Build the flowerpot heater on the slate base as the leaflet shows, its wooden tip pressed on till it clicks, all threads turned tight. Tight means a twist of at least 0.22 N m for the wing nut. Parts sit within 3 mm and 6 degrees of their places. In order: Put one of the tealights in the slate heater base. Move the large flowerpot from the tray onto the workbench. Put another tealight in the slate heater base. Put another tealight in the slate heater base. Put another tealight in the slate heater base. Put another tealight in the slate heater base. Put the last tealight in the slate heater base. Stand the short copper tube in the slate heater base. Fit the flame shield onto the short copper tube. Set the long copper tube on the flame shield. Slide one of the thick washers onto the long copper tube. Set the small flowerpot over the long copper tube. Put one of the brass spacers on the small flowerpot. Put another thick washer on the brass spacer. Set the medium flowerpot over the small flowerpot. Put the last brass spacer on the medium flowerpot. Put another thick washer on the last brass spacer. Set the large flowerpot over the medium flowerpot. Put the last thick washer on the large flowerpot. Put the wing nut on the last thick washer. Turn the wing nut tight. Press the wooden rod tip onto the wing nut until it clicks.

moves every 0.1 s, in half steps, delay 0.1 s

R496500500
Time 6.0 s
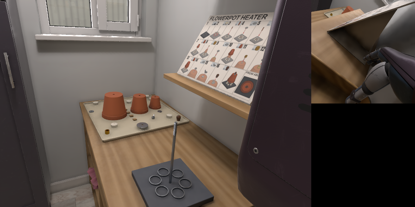C522 R618529373500600500457500590081t513490603i518589604m503590605r489590602l476588586e653486291

R496494500
R498480501e500482500
R498466501e500466500
R496462500e500460500
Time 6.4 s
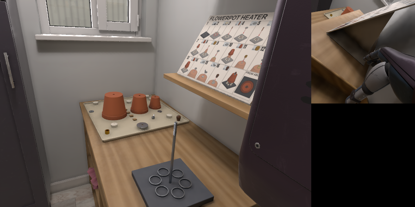C522 R618526373500600500457500590081t513490603i518589604m503590605r489590602l476588586e653485291

R496472500e501470502
hold
hold
hold
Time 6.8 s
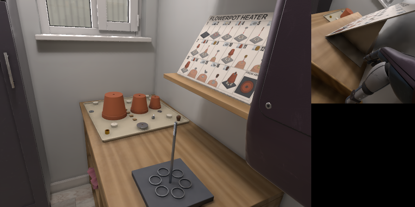C522 R618522373500600500457500590081t513490603i518589604m503590605r489590602l476588586e653478291

hold
hold
B500501500
B500508500
B500520500
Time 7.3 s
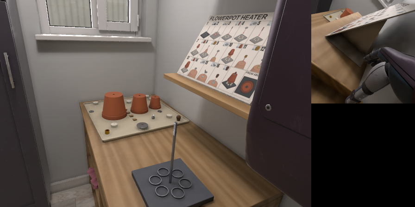C522 R618522373500600500457500590081t513490603i518589604m503590605r489590602l476588586e653479291

B500533500
B500543500
B500552500
B500559501
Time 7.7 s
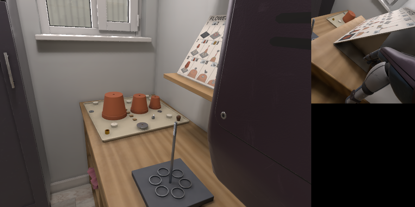C522 R606522368500600500457500590081t513490603i518589604m503590605r489590602l476588586e641479285

B500561501
B500562500
B500559500
B501553500
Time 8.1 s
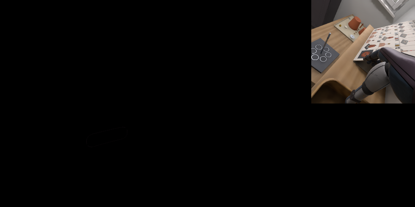C522 R582522356500600500457500590081t513490603i518589604m503590605r489590602l476588586e617479274

B501544500
B500534500
B500521500
B500509500
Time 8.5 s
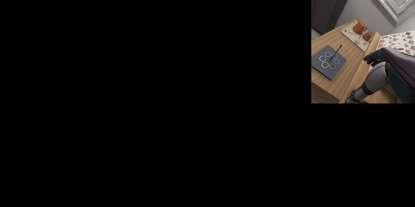C522 R563521347500600500457500590081t513490603i518589604m503590605r489590602l476588586e599479265

B504506500
B512513500
B521523500
B529532501
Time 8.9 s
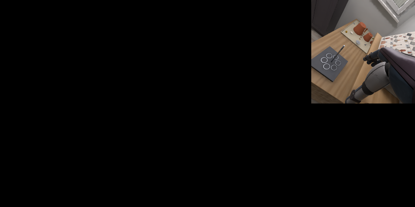C522 R561522347499600500457500590081t513490603i518589604m503590605r489590602l476588586e593479265

B535540501
B539545500
R500500500 B540546500
B540545500
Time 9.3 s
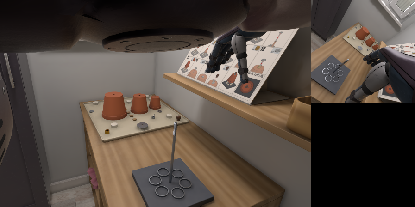C522 R536522354500600500457500590081t513490603i518589604m503590605r489590602l476588586e572479272

B538543500
B534538500
B527531500
B520523500
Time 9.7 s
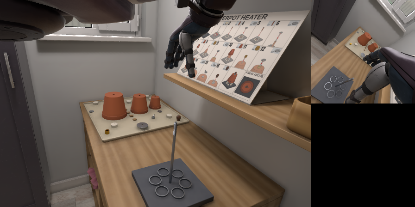C522 R512522361500600500457500590081t513490603i518589604m503590605r489590602l476588586e548479278

B512514500
B505504500
B506500500
B513500498
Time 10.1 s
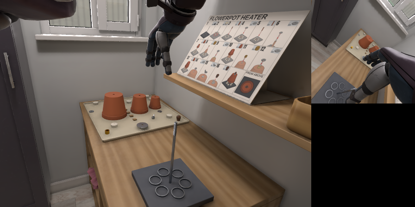C522 R503522363500600500457500590081t513490603i518589604m503590605r489590602l476588586e539479281

B522501497
B530502496
B538503496
B545503495
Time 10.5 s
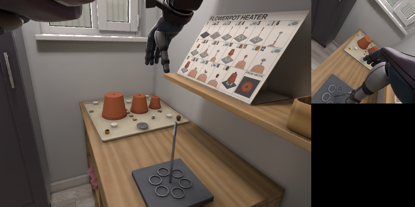C522 R501522370500600500457500591081t513490603i518589604m503590605r489590602l476588586e535479288

B551503494
B555504493
B561504492
B564504492
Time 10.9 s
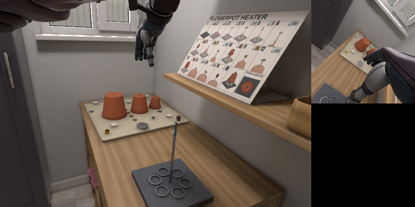C522 R493522388500600500459500591081t513490603i518589604m503590605r489590602l476588586e525479305

B567504492
B569504491
B569504491
B569504491
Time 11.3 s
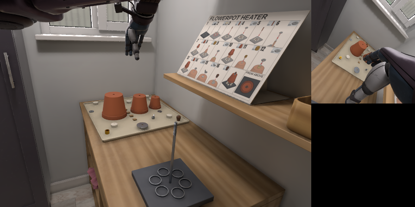C522 R481522412500600500462500592081t513490603i518589604m503590605r489590602l476588586e512479328

B568504492
B566504492
B563504492
B559504492
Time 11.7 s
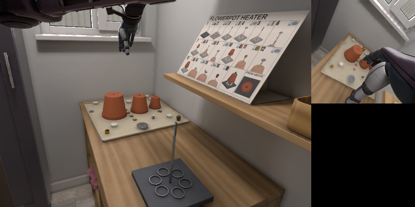C522 R471522437500600500464500593081t513490603i518589604m503590605r489590602l476588586e499479352

B555504493
B549503494
B542502495
B536502496
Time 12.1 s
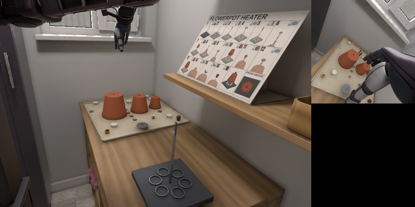C522 R463522458500600500466500594081t513490603i518589604m503590605r489590602l476588586e490479372

B528502497
B519502497
B511501498
hold
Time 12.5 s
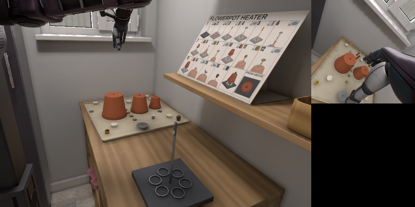C522 R459522469500600500467500594081t513490603i518589604m503590605r489590602l476588586e485479383

hold
hold
hold
hold
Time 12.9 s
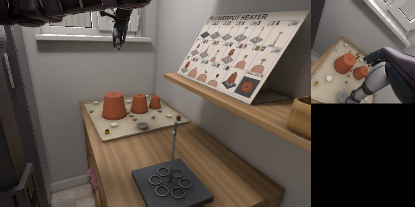C522 R459522469500600500467500594081t513490603i518589604m503590605r489590602l476588586e484479383

hold
R497500502
R495500507500496496500
R490500519500490488500
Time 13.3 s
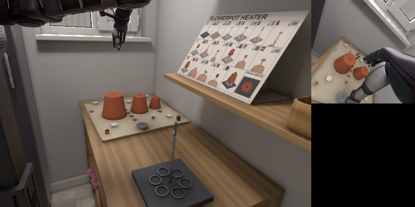C522 R459522469500600500467500594081t513490603i518589604m503590605r489590602l476588586e484479383

R485500534502486483500e504486544
R478502547502480478500e504482560
R468506557503474473500e505488573
R457510566505470472500e503496586
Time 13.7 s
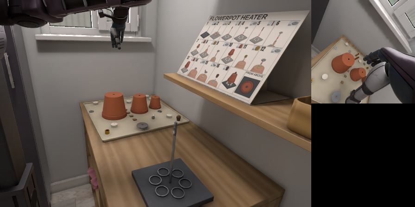C522 R457522475511599501458504591081t513490603i518589604m503590605r489590602l476588586e485476392

R445518573506466474500e496502599
R429530577509462474500e491514606
R415542578511460480500e484534610
R405552572513462486500e480558603
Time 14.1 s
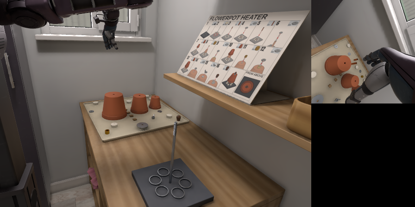C522 R447526491529595510439510578081t513490603i518589604m503590605r489590602l476588586e484477413

R402562562513464490500e475580594
R403572553512470498500e468596578
R410580540512478505500e467612555
R424590527509488508500e467624530
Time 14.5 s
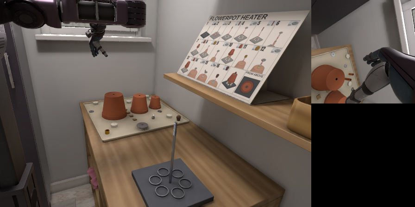C522 R427538505531592525422509561081t513490603i518589604m503590605r489590602l476588586e479493433

R445598513507500512500e464630505
R467600503505510513500e465628479
R491606489502520512500e465622455
R515606478498526508500e467610438
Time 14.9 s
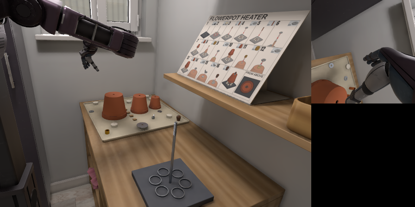C522 R415559509523593530420500560081t513490603i518589604m503590605r489590602l476588586e471520436

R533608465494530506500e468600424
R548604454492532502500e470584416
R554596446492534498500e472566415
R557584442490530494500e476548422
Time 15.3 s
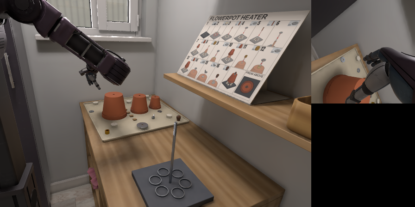C522 R422581502523595521434499575081t513490603i518589604m503590605r489590602l476588586e464541421

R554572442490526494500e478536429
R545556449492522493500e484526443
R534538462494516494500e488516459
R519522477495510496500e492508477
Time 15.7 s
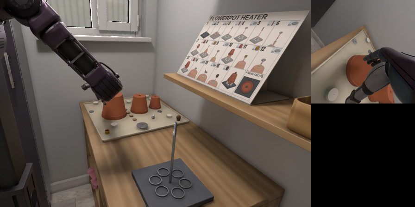C522 R433597490529595510450506587081t513490603i518589604m503590605r489590602l476588586e460549406

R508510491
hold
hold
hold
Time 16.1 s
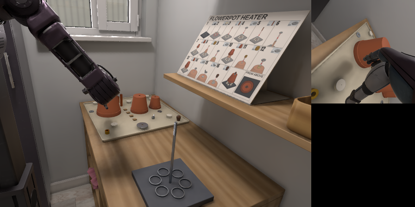C522 R437600487531595506454509589081t513490603i518589604m503590605r489590602l476588586e459550403

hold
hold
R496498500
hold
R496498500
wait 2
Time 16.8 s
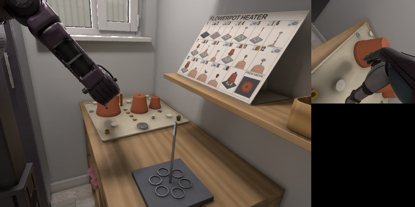C522 R436599487531595506454509588081t513490603i518589604m503590605r489590602l476588586e459550403

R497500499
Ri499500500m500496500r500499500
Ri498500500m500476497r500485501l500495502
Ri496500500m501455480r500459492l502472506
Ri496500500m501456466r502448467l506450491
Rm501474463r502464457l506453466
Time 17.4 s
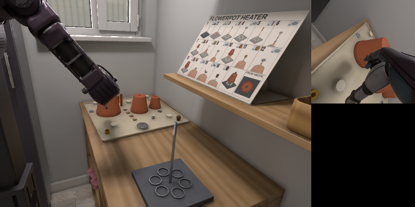C522 R436600487531595506454509588073t513490603i515589604m504562600r489570602l477578590e459550403

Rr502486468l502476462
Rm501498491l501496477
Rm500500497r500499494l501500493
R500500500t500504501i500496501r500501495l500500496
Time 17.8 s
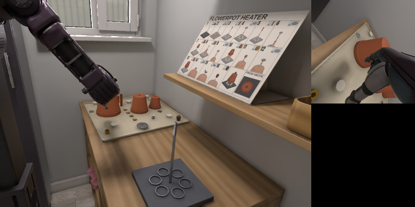C522 R436600487531595506454509589060t513489603i513588604m505536564r492533560l482532554e459550403

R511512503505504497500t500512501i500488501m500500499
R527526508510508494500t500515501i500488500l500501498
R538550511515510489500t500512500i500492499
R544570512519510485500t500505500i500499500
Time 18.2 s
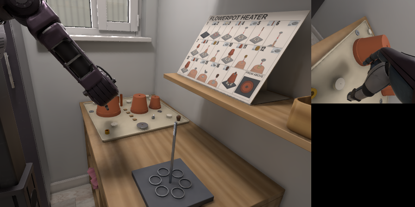C522 R439602488533594509457507590043t513500605i513576606m505537562r492534555l482533550e458551401

R534568511517508486500t501520498i501481499m500500498r500500499l500500499
R520552507514506488500t500508500i500492500m500500499r500499500
R507528505t501519497i501480497m500500498r500500498l500500498
R501510502502500496500t499491500i499509500m500500501r500500501l500500501
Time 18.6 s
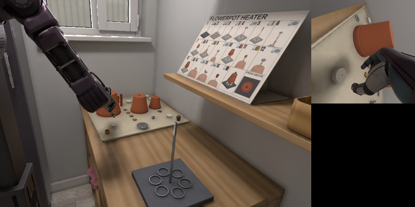C522 R447615490542589517463500593021t513516604i513562605m505537561r492534555l482533549e450557399

R498500501501500497500
Rt499487501
hold
hold
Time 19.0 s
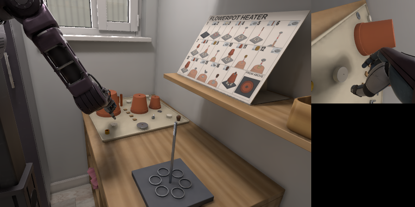C522 R447616490544588517463500593032t512509604i512570605m505537562r492534556l482533550e449557399

R497508499
R497520499
R498528501
R498532501
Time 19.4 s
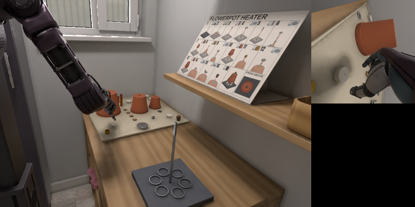C522 R447618490544588517463500593034t512507604i512571605m505537562r492534556l482533550e448558399

R498534501
R498532501
R498530501
R497528499
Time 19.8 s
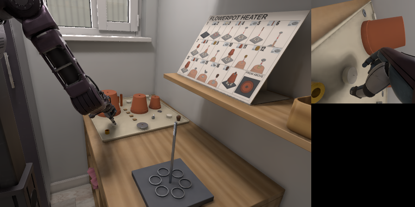C522 R447625491544588517463500593034t512507604i512571605m505537562r492534556l482533550e445560401

R497518499
R497508499
hold
hold
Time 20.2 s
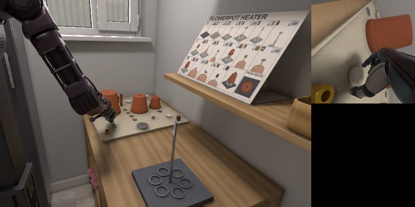C522 R447629491544588517463500593034t512507604i512571605m505537562r492534556l482533550e443560403

hold
hold
hold
R502500499
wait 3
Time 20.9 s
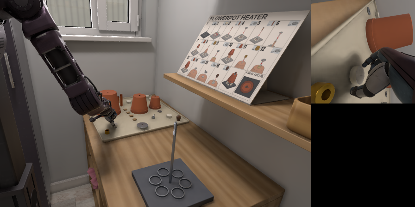C522 R447630491544588517463500593034t512507604i512571605m505537562r492534556l482533550e443560403

R496502500t500506500i500495500
R496504500
R496504500t500505500i500495500
Rt500504500i500495500
Rt500504500i500495500
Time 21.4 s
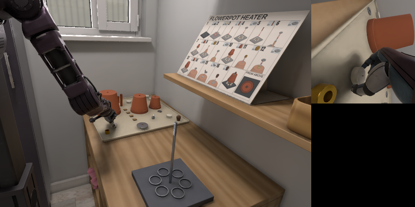C522 R447630491544588517463500593026t512513604i512566605m505537562r492534556l482533550e442561403

Rt500504500i500495500
Rt500504500i500495500
hold
Rt501508498i501492498m500500498r500500498l501500498
Rt501512497i502488497m500500497
Rt501512498r500500497
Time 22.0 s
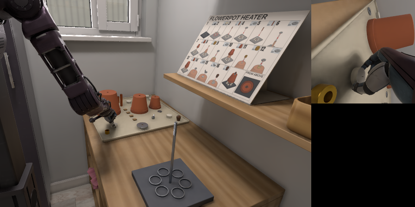C522 R447630491544588517463500593021t513515605i512562606m505537561r492534555l482533550e442561403

Rt500513498i501488498m500500497l501500498
Rt501513498r500500498
R497488499m500500497r500500498l500500498
R497470499
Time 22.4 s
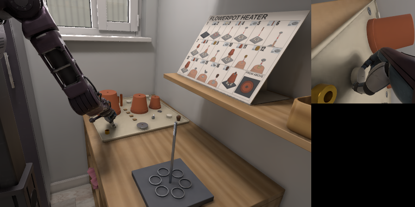C522 R447630491544588517463500593020t512516604i512562605m505537558r492534552l483533547e442561403

R508460491498506501500t501512498i502487497m500500497r500500498l500500498
R525460479498516501500
R543470466500524500500m500500498r500500498l500501498
R557478454500532500500
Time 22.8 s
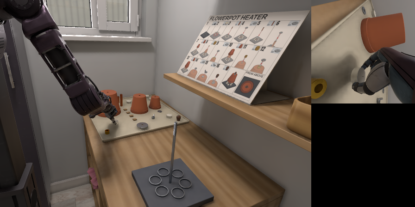C522 R449624489544589515468500595020t513516604i513561605m505537554r492534550l482533545e445559399

R565482449497538499500
R567484448497540499500m500501499r500501499l500501499
R568486445499538498500
R567488444499538498500
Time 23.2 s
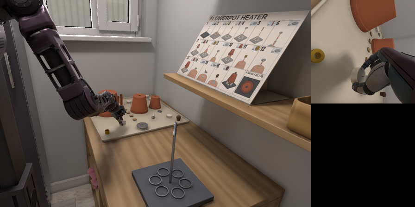C522 R462619478546589502493501600021t513516604i513561605m505537553r492534549l482534544e444559391

R564490443498540501500r499501499l500501499
R563490441498540501500
R561494438499538498500
R559496434499538498500
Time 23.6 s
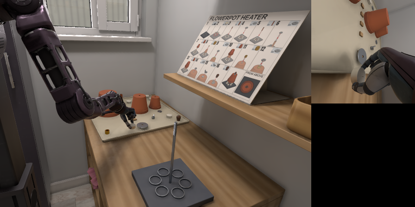C522 R476617466544589489521502598021t513516604i513561605m505538553r491535547l482535543e442559384

R558498432499538498500
R556498432499538498500
R556500429499538498500
R555502427499538498500e507492484
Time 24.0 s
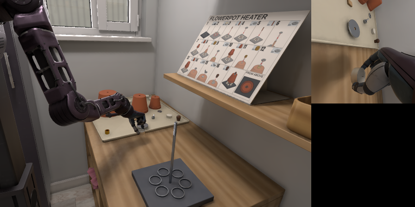C522 R489617451540589477547502588021t513516604i513561605m505538553r491535547l482535543e439559379

R555502427497538499500e519486485
R555500430499538498500e515490489
R556500429499540498500
R555500430499538498500
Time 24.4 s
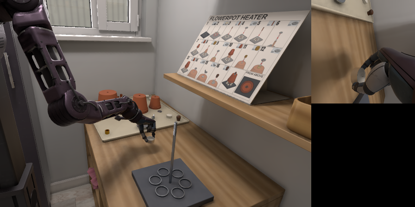C522 R501617435532589466569503572021t513516604i513561605m505538553r491535547l482535543e441557376

R555500427499538498500
R555500427499538498500
R553500426499538498500
R551500427499538498500
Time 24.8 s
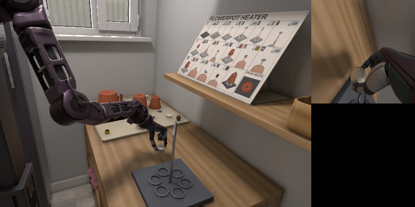C522 R513618419522588459587502550021t513516604i513561605m505538553r491535547l482535543e442557376

R545500426499538498500
R539502427499538498500
R536500429499538498500
R533500428499538498500
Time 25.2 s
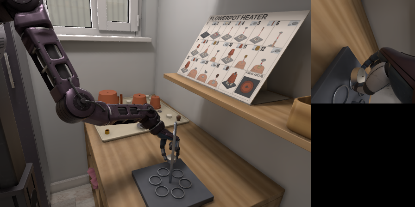C522 R522618403510588454597502524021t513516604i513561605m505538553r491535547l482535543e446556377

R531500429499538498500
R529500430499536498500
R525500440499530498500
R518500455499522498500
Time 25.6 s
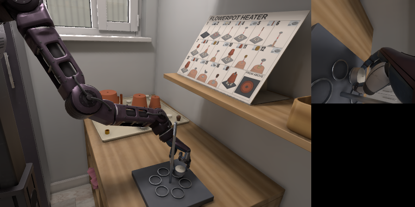C522 R529619388497588453600501497021t513516604i513561605m505538553r491535547l482535543e451553380

R510498473499514498500
hold
R497498499499502498500
hold
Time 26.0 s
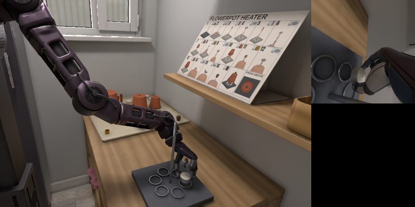C522 R532619381492588454599501485021t513516604i513561605m505538553r491535547l482535543e454551382

hold
R498498501
hold
R501502506
R505512513497498499500t502513498r500501499
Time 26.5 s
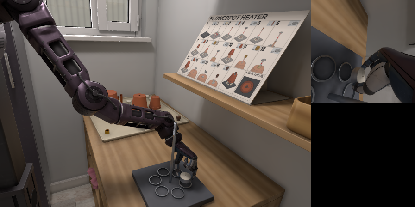C522 R532619381493588453599500485021t513516604i513561605m505538553r491535547l482535543e454551382

R506520515
R503522510
R498518505
R497512502
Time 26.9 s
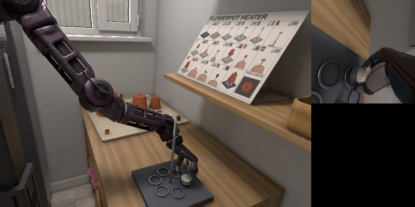C522 R533624383493588452599500486021t514516605i513561605m505538553r491536547l482536542e457551387

R497506502
R498504501
R498504501
R497504499
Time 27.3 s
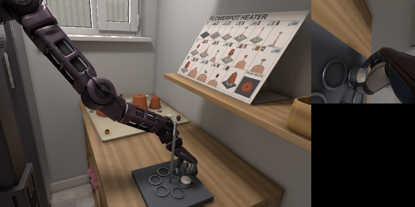C522 R533625383493588452599500486021t514516605i513561605m505538553r491536547l482535542e458550390

R497504502
hold
hold
hold
